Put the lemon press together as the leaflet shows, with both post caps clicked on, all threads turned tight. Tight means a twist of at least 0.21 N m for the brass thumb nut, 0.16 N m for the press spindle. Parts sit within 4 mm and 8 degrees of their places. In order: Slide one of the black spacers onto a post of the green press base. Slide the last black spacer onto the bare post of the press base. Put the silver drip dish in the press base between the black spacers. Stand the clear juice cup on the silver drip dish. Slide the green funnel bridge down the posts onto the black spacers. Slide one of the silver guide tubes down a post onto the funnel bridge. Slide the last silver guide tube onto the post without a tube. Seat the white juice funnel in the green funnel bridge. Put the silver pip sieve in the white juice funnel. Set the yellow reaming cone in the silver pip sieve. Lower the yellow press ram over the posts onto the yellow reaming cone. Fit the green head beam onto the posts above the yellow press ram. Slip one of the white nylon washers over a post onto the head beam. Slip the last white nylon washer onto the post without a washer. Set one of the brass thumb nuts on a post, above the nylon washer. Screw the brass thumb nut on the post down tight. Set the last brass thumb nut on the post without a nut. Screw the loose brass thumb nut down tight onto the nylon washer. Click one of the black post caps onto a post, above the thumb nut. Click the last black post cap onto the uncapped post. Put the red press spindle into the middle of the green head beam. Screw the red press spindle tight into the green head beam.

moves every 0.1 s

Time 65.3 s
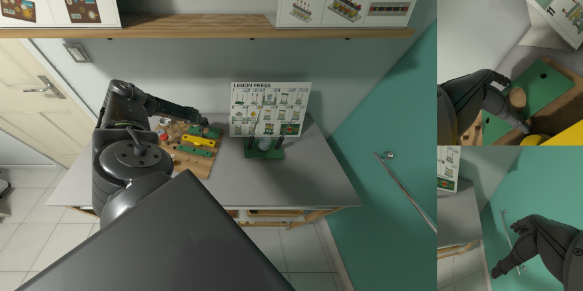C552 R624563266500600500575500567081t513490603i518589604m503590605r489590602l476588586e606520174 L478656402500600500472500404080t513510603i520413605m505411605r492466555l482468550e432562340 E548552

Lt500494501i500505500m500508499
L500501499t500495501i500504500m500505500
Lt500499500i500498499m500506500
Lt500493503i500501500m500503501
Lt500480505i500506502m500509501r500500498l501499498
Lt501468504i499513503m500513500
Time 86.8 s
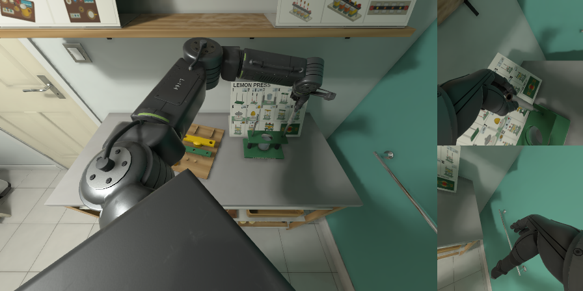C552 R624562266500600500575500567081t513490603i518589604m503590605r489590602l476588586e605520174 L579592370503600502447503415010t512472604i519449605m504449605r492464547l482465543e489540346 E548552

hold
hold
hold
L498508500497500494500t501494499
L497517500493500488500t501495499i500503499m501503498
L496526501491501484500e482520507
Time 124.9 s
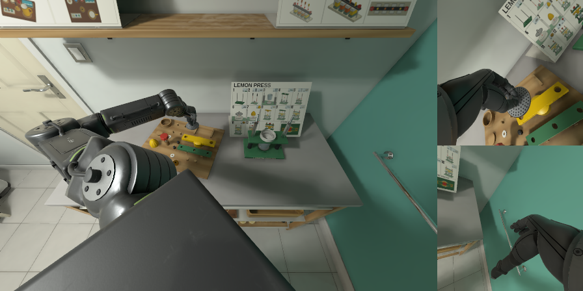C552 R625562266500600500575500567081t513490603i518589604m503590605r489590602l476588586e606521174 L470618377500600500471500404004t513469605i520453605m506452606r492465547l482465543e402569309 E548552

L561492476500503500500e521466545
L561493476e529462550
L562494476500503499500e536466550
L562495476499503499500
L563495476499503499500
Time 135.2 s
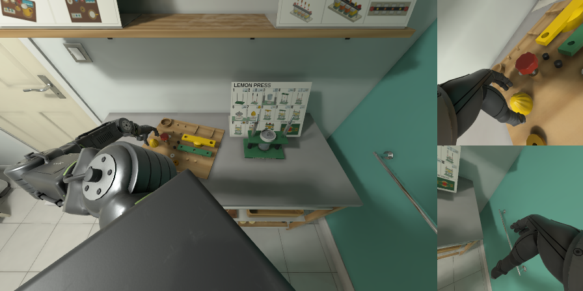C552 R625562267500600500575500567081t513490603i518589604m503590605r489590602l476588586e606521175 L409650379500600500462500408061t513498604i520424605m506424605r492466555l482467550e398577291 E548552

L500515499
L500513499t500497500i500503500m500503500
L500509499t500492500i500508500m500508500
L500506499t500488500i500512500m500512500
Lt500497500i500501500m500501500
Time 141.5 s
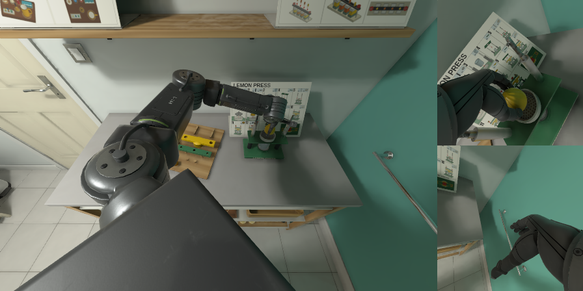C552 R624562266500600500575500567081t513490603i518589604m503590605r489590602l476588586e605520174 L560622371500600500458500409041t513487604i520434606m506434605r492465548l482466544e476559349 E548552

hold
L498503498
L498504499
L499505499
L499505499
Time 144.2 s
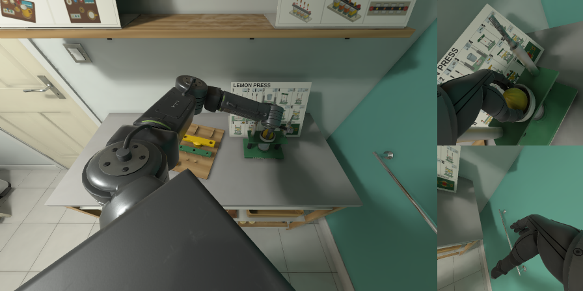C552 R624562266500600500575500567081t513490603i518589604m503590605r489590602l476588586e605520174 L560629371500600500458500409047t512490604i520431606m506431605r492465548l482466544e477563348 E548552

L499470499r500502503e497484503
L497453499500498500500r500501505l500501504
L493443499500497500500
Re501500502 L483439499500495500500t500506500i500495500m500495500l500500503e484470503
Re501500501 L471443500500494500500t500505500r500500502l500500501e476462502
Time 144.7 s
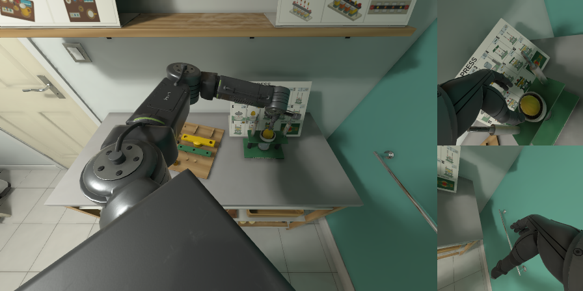C552 R624562266500600500575500567081t513490603i518589604m503590605r489590602l476588586e605520174 L559612371501600500460501408058t512496604i520425606m506425605r492466553l482467548e473553350 E548552

L456458501500493501500l500500501e465461500
L443476502499492501500r500500502e456468497
L436495503499491501500l500500501e448481494
L434509503499491501500l501501501e448497492
L435520503499491501500e447508489
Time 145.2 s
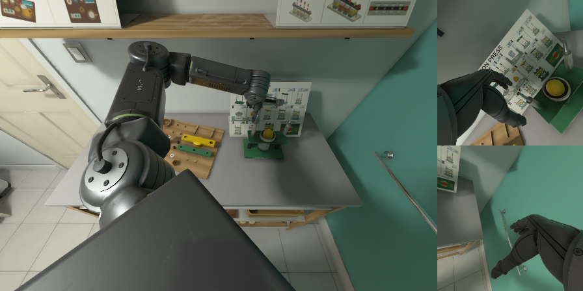C552 R624562266500600500575500567081t513490603i518589604m503590605r489590602l476588586e606521174 L535600372501600501472501404068t512501604i520421606m506420605r492466556l482467549e453542349 E548552

L436525504499490501500
L438530505499490500500
L440533505500490501500
L442535505500490501500
L443537505500490501500
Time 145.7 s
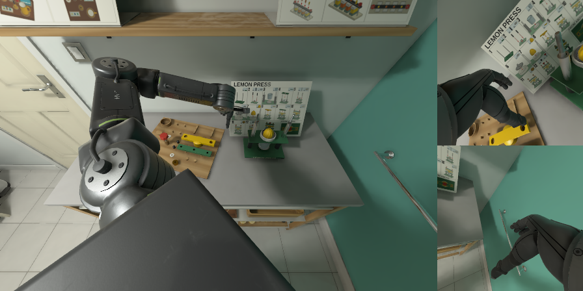C552 R624561266500600500575500567081t513490603i518589604m503590605r489590602l476588586e606520174 L508613375500600500487500401068t512501604i520421606m506420605r492466556l482468550e432549341 E548552

L445538506500491500500
L446540507500491500500
L447541507500492500500
L448542507500492501500e484502488
L451542507500493501500e490500492
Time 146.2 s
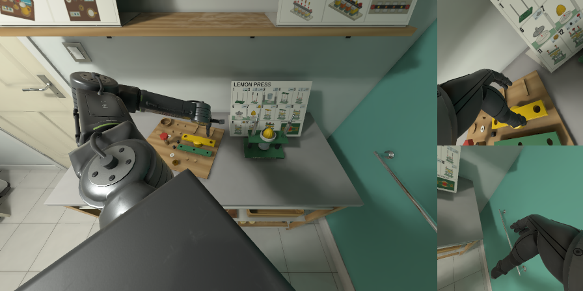C552 R625561266500600500575500567081t513490603i518589604m503590605r489590602l476588586e606520174 L485631378500600500500500400068t512501604i520421606m506420605r492466556l482468550e420553333 E548552

L455541507500494500500
L468536505500496500500
L480529502500497500500
L491517500
L497507500
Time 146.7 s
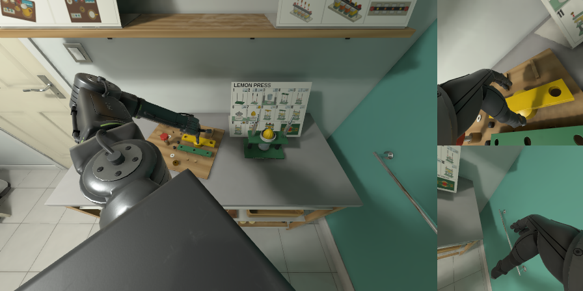C552 R625562266500600500575500567081t513490603i518589604m503590605r489590602l476588586e606521174 L472647381500600499506499400068t512501604i520421606m506420605r492466556l482468550e420554333 E548552

hold
hold
hold
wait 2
L501499499
hold
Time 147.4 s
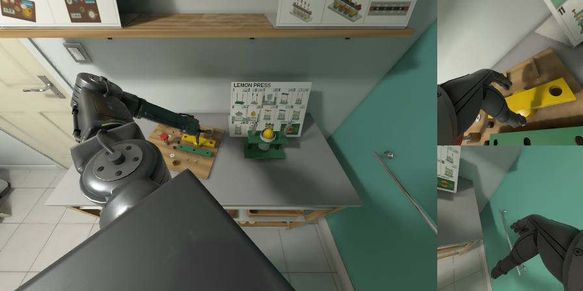C552 R625562266500600500575500567081t513490603i518589604m503590605r489590602l476588586e606521174 L471648381500600500507500400068t512501604i520421606m506420605r492466556l482468550e420554334 E548552

hold
hold
L500503499
L500508498501500500500
L500513498
L500515499
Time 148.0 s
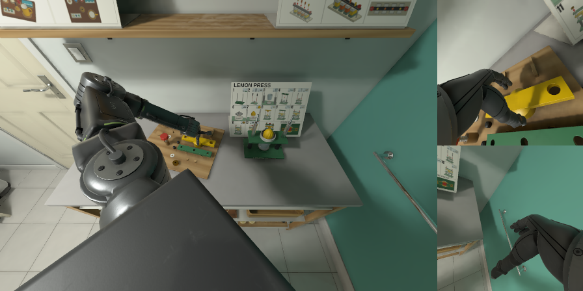C552 R625562266500600500575500567081t513490603i518589604m503590605r489590602l476588586e606521174 L472649381500600500507500400068t512501604i520421606m506420605r492466556l482468550e422555335 E548552

L500515499
L500513499t500496500i500501500m500503500
L499510499t500494500i500507500m500505500
L499506499i500509500
L500503499t500498500i500503500m500505500e502503500
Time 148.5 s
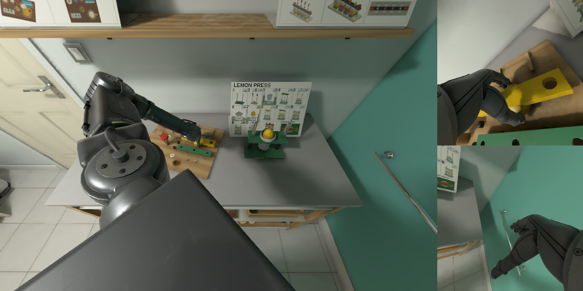C552 R625562266500600500575500567081t513490603i518589604m503590605r489590602l476588586e606521174 L472656381500600500507500400059t512497604i520426606m506424605r492466556l482468550e426556337 E548552

Lt500501500i500498500m500505500e500502500
Lt500494500i500501500m500502500
Lt501482499i499508499m499506499r500500498l500499499
Lt502472497i499513499m499511498l500500498
L500497499t502471496i499513499m499514498r500500497
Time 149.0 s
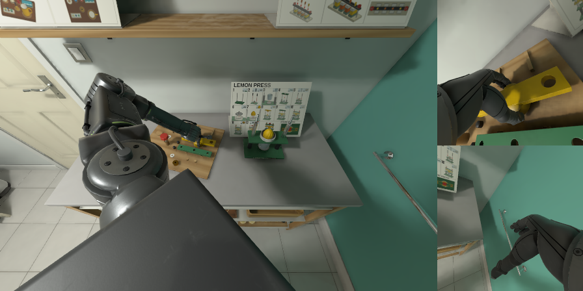C552 R625562266500600500575500567081t513490603i518589604m503590605r489590602l476588586e606521174 L472656381500600500507500400054t512494604i520427605m505427605r492466554l482467549e426557337 E548552

L503485501t502471495i499516499m500515497l501500498
L508472504500499500500r500500498l501500498
L520460510r500500498
L531453515500498500500r500500498l500500498
L540450517500497500500
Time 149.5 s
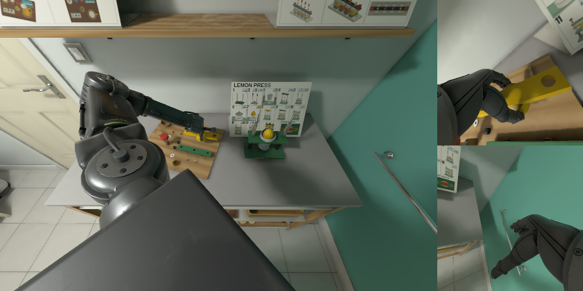C552 R625562266500600500575500567081t513490603i518589604m503590605r489590602l476588586e606521174 L478644384500600500508500400053t513493605i520427605m505427605r492466551l483467546e424555336 E548552

L544450516500496500500t501473496i499515499r500500498l500500498
L547451513500496500500t501474496i499514499m500514498r500500498
L547452511500496500500t500478497i499512499m500511498r500500498l500499499
L548452508500496500500t500481498i499510500m500509499l500499499
L549453505500496500500t500483498i499509500m500508499r499499499
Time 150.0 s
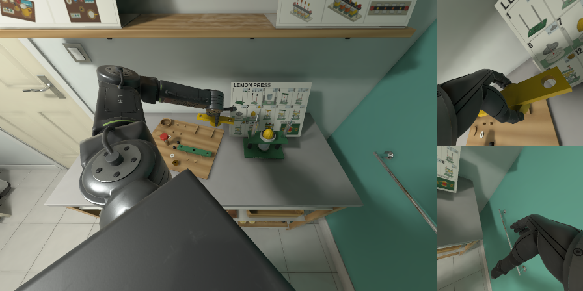C552 R624562266500600500575500567081t513490603i518589604m503590605r489590602l476588586e606520174 L498623390500600500514500401054t512494605i520427605m505427605r492466549l482466544e434552342 E548552

L551454502500496500500t501478497i499512499m500512498l500499499e541488517
Re500498501 L552455499500496500500t502474496i499514499m500514498e546480516
L553456496500496500500t502472495i498515499m500515497r500499499e551467513
L553457493501496500500e556459509
L552457490501496500500r500499499l500499500e557453503
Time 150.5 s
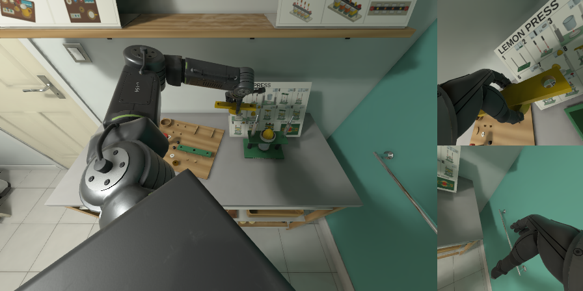C552 R624562266500600500575500567081t513490603i518589604m503590605r489590602l476588586e606520174 L521604390500600499521499402053t512493604i520427605m505427605r492465548l482465543e454542348 E548552

L553458486501496500500e559453497
L553461481500496500500t502474496i499514499m500514498r500499499e560456491
L554466477500496500500t502478497i499512499m500511498e561461486
L555474471500496500500t502480498i499510500m500510499e562469482
L554484468501497500500t501483499i499509500m500509499e562476479
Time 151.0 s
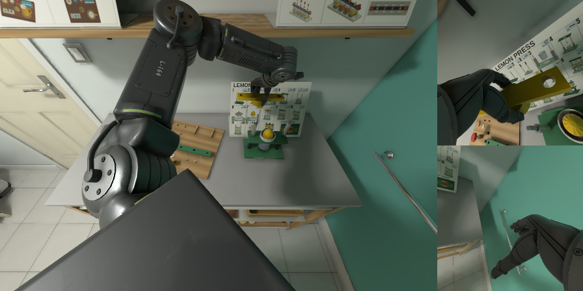C552 R624562266500600500575500567081t513490603i518589604m503590605r489590602l476588586e605520174 L545589382500600500527500404054t512494604i520427605m505427605r492464547l482465543e479523344 E548552

L547504467501497500500t501484499e558486478
L537522471t501481498i499511499m500511498e549500483
L521531480500498500500t502472495i499514498m500514497e534509490
L509529490t502471495i499515499
L501519497t502470495m500514497
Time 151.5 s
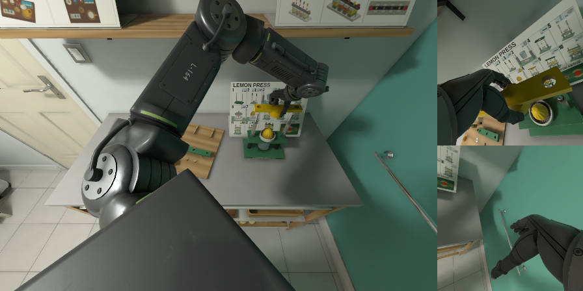C552 R624562266500600500575500567081t513490603i518589604m503590605r489590602l476588586e605520174 L560596372499600500530501405053t512494604i520428605m505428605r492464547l482465543e497522338 E548552

Lt502471495
hold
hold
Lt502473496i498514499
hold
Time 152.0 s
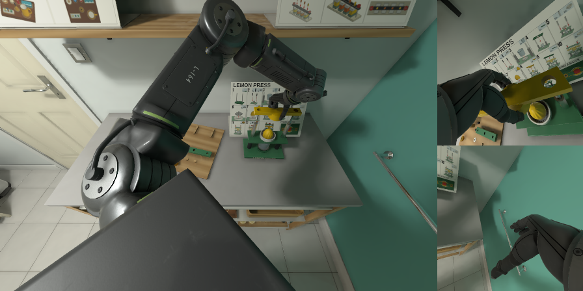C552 R624562266500600500575500567081t513490603i518589604m503590605r489590602l476588586e605520174 L560598371500600500530500405054t512494605i520428605m505428605r492464547l482465543e498523338 E548552

hold
L497499500t502474496m500513498
hold
hold
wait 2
L499502498500501500500
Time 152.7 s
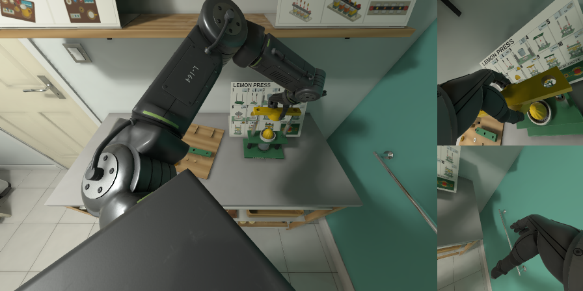C552 R624562266500600500575500567081t513490603i518589604m503590605r489590602l476588586e605520174 L560598371500600500530500405054t512494605i520428605m505427605r492464547l482465543e498523338 E548552

L499506498500502500500
L499514498
L499521499
L499525499
L499525499
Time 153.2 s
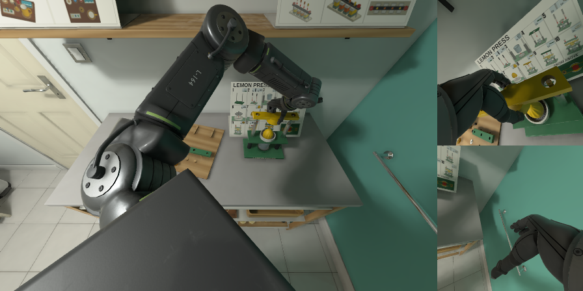C552 R624562266500600500575500567081t513490603i518589604m503590605r489590602l476588586e605520174 L560606371499600500529500404054t512494605i520428605m505427605r492464547l482465543e499527339 E548552

L499520500
L498515499
L498508499
hold
Lt501473496
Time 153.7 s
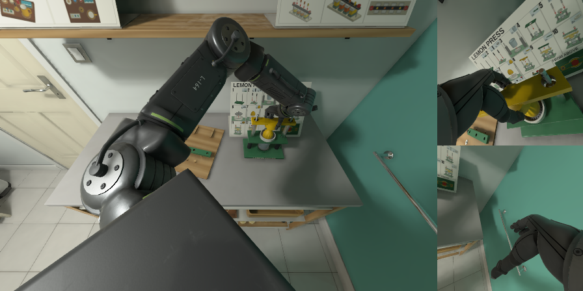C552 R624562266500600500575500567081t513490603i518589604m503590605r489590602l476588586e605520174 L560612371499600500529500404054t512494605i520428605m505427605r492464547l482465543e501531340 E548552

hold
hold
L499499500
L499500500499500500500
L499502500
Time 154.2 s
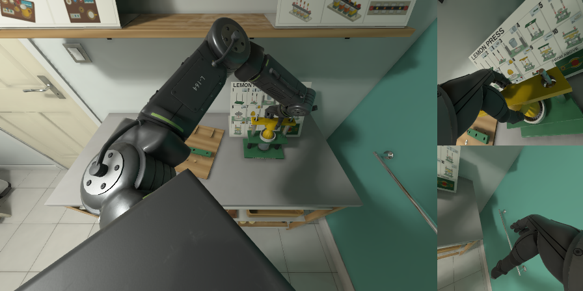C552 R624562266500600500575500567081t513490603i518589604m503590605r489590602l476588586e605520174 L560612371499600500529500404054t512494605i520428605m505427605r492464547l482465543e501531340 E548552

L499502500
L499502499e505501498
L499502499
L499502499
L499502499
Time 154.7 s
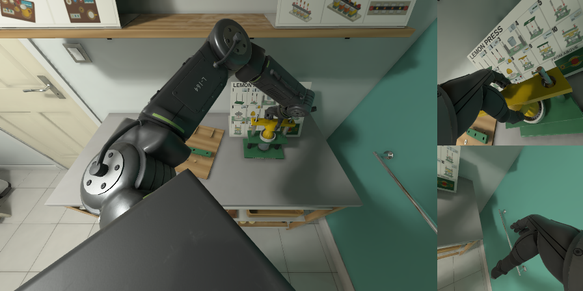C552 R624562266500600500575500567081t513490603i518589604m503590605r489590602l476588586e605520174 L560614371499600499529500404054t512494605i520428605m505427605r492464547l482465543e502531339 E548552

L499502499
hold
hold
hold
L498497500501499498500
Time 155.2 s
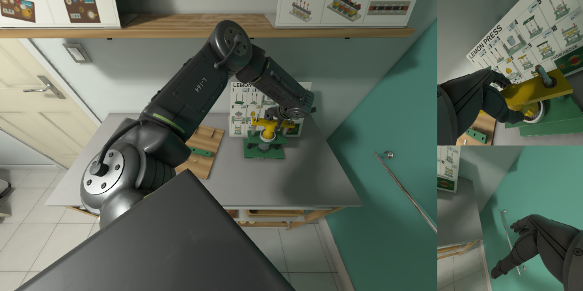C552 R624562266500600500575500567081t513490603i518589604m503590605r489590602l476588586e605520174 L560614371499600499529500404054t512494605i520428605m505427605r492464547l482465543e502532339 E548552

L498495500501499496500
L498494499502499496500
L498494499502499496500
hold
hold
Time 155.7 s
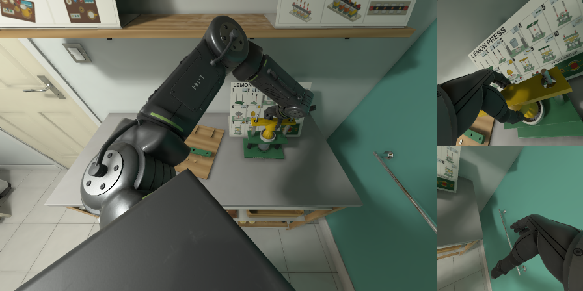C552 R624562266500600500575500567081t513490603i518589604m503590605r489590602l476588586e605520174 L560613371505600502530500405054t512494605i520428605m505427605r492464547l482465543e500530340 E548552

hold
hold
L499500499499500503500
L500502499498500506500
hold
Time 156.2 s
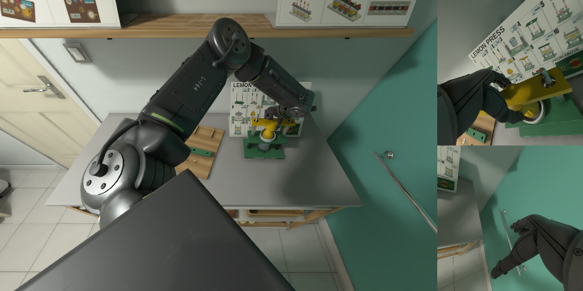C552 R624562266500600500575500567081t513490603i518589604m503590605r489590602l476588586e605520174 L560613371500600500530500405054t512494605i520428605m505427605r492464547l482465543e501531340 E548552

L501501500499499503500
L500500500500500501500
L499500501
L498500500500501500500
L497500500500502500500
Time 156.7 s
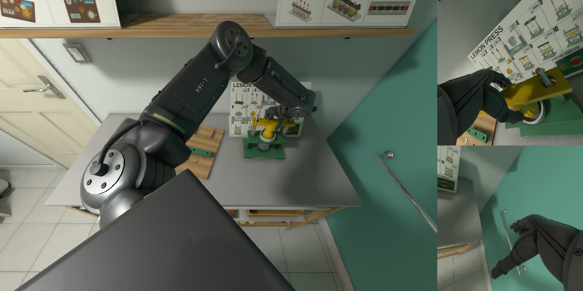C552 R624562266500600500575500567081t513490603i518589604m503590605r489590602l476588586e605520174 L560614371499600500530500405054t512494605i520428605m505427605r492464547l482465543e502532339 E548552

L497500500500501500500
hold
L498500499500499500500
L499500498500498500500
L499500498500499500500
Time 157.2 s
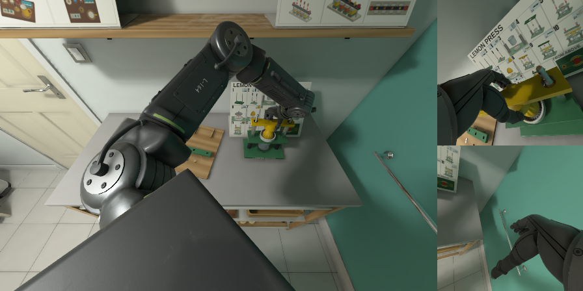C552 R624562266500600500575500567081t513490603i518589604m503590605r489590602l476588586e605520174 L560614371498600500530500405054t512494605i520428605m505427605r492464547l482465543e502532339 E548552

L500499498
L500499499500501500500
L500500499500502500500
L499500500500501500500
L498499500
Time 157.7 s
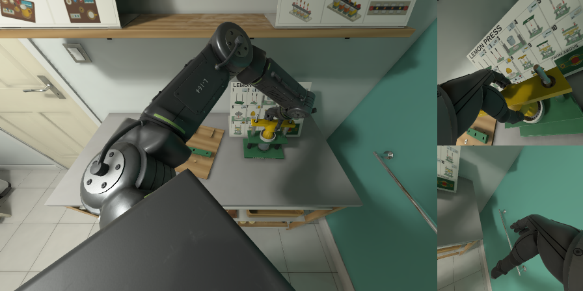C552 R624562266500600500575500567081t513490603i518589604m503590605r489590602l476588586e605520174 L560615371498600500529500404054t512494605i520428605m505427605r492464547l482465543e502532339 E548552

L498499500500499499500
hold
hold
Lt503473496
hold
hold
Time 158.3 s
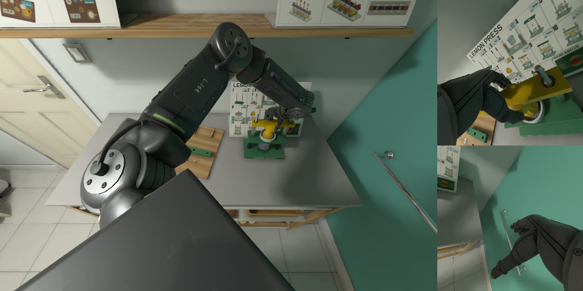C552 R624562266500600500575500567081t513490603i518589604m503590605r489590602l476588586e605520174 L560615371499600500530500405054t512494605i520427605m505427605r492464547l482465543e502532339 E548552

L498504500
L498511500
L499518499
L499520499e509512498
L499517499
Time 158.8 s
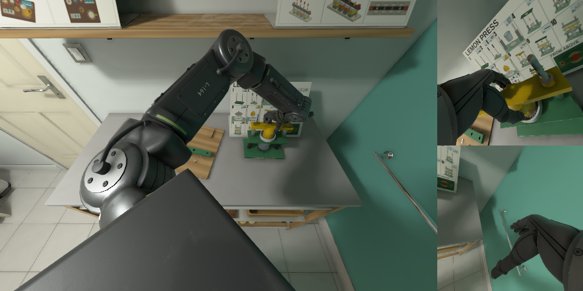C552 R624562266500600500575500567081t513490603i518589604m503590605r489590602l476588586e605520174 L560620371499600499530500405054t512494605i520427605m505427605r492464547l482465543e504536339 E548552

L498512500
L498507499
hold
L499500499
hold
hold
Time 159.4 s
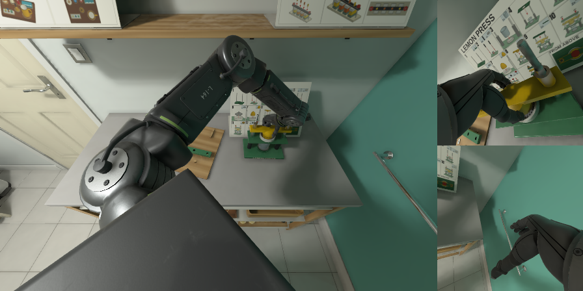C552 R624563266500600500575500567081t513490603i518589604m503590605r489590602l476588586e605520174 L560624371499600500530500405054t513494605i520427605m505427605r492464547l482465543e505538339 E548552

Lt500486499i499507500m500507499
L499498500t499500500i500501500m500501500
Lt500501500i500499500m500499500
Lt500501500i500498500m500498500
Lt500501500i500497500m500497500
L498496499t500502500i500497500m500497500
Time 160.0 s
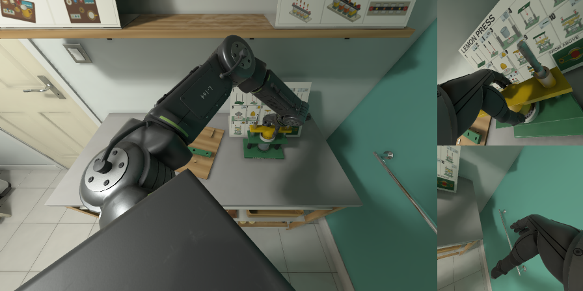C552 R624563266500600500575500567081t513490603i518589604m503590605r489590602l476588586e605520174 L560624371499600500530500405060t512497605i520425605m505425605r492464547l482465543e505538339 E548552

L498485499t500508500i500493500m500493500r500501503l500502502
L497471500500501500500t501506500i500495500l500501502
L491455502500505500500m500496500r500501506l500502504
L482447503500509500500t500497500i500502500m500503500r500501507l501501506e469464504
L468449504500513500500t500491500i500508500m500510500r500501505
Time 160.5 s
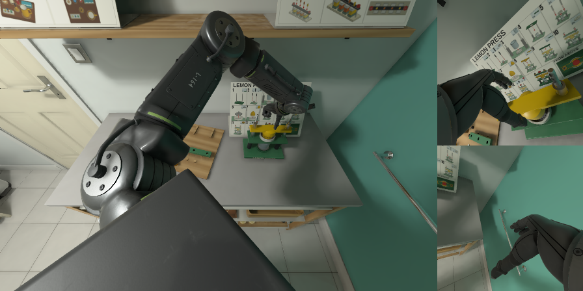C552 R624563266500600500575500567081t513490603i518589604m503590605r489590602l476588586e605520174 L558610372499600500525500403070t513503605i520420606m505419605r492466553l482467547e497528340 E548552

L455459505500516500500t500488500i500511500m500512500
L444478504500518500500t500489500i500511500m500510500e425491515
L438495501499520500500t500496500i500504500m500505500e414516518
L436511499499520500500t500497500i500503500m500503500e410535515
L437519497499520500500t500497500m500503500e410546506
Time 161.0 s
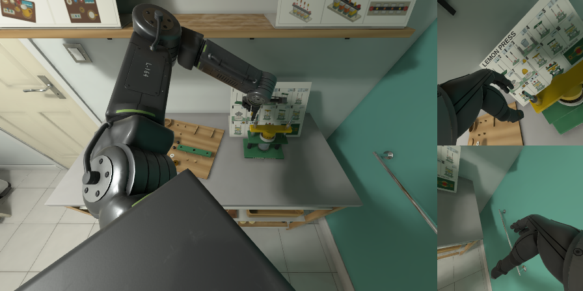C552 R624562266500600500575500567081t513490603i518589604m503590605r489590602l476588586e605520174 L532602373500600500494500400045t513490605i520432606m505432605r492466555l482467550e465526347 E548552

L438525495500519500500t500488498i500506499m500506498r500500498l500500498e414553496
L440528493500517500500t500499500i500501500m500501500r500500501l500500499e420554486
L441530493500513500500m500498500r500500501l500501500e428548478
L442532493500509500500r500500501l500500501e437538471
L443534493500505500500e446529468
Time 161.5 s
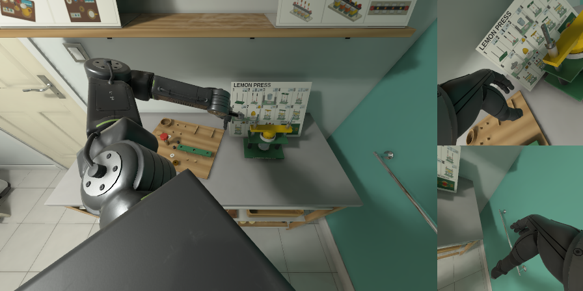C552 R624562266500600500575500567081t513490603i518589604m503590605r489590602l476588586e606520174 L506615371500600500473500404042t513488605i520433606m505433605r492466556l482467550e430548340 E548552

L444535492e454521469
L445536491e461514469
L446537491e467505471
L447538491e472500473
L448538491e478496477
